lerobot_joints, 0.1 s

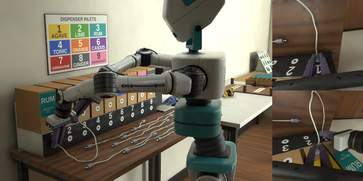R joints 97 5 -102 80 -114 55 -67, 607 104 1007, 56 29 -77, 29 81 52, 16. L joints 94 32 -112 71 -83 49 -161, 651 186 903, 34 -20 -92, 34 94 -7, 16. Torso joints 397. Base. Camera -105 1463 1451, 28 -94 -21, -96 -28 -1
{"right_j1.pos": 97.2, "right_j2.pos": 5.2, "right_j3.pos": -102.3, "right_j4.pos": 79.8, "right_j5.pos": -114.0, "right_j6.pos": 55.1, "right_j7.pos": -66.7, "right_grip.pos": 12, "left_j1.pos": 93.5, "left_j2.pos": 32.2, "left_j3.pos": -112.3, "left_j4.pos": 70.8, "left_j5.pos": -83.4, "left_j6.pos": 48.9, "left_j7.pos": -161.0, "left_grip.pos": 12, "t1.pos": 396.9, "forward.pos": 0.0, "left.pos": 0.0, "turn_left.pos": 0.0}

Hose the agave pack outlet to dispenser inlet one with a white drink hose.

{"right_j1.pos": 97.0, "right_j2.pos": 5.1, "right_j3.pos": -102.1, "right_j4.pos": 78.4, "right_j5.pos": -113.3, "right_j6.pos": 54.6, "right_j7.pos": -68.2, "right_grip.pos": 0, "left_j1.pos": 93.1, "left_j2.pos": 31.7, "left_j3.pos": -112.2, "left_j4.pos": 70.0, "left_j5.pos": -83.4, "left_j6.pos": 48.6, "left_j7.pos": -161.3, "left_grip.pos": 0, "t1.pos": 396.8, "forward.pos": 0.0, "left.pos": 0.0, "turn_left.pos": 0.0}
